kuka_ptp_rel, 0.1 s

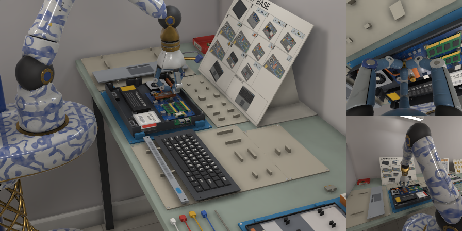R joints -34 29 -40 109 23 51 128, 491 19 24, 0 -1 -100, -82 -57 1, 9, tips 0 -13 132, 11 6 132, -10 6 132. Torso joints 448. Base. Camera -70 -1615 832, 29 84 -46, 94 -34 -3

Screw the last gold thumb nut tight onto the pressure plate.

PTP_REL {A1 0.20, A2 0.06, A3 -0.21, A4 0.04, A5 0.63, A6 0.09, A7 1.51}
GRIP(0.0)
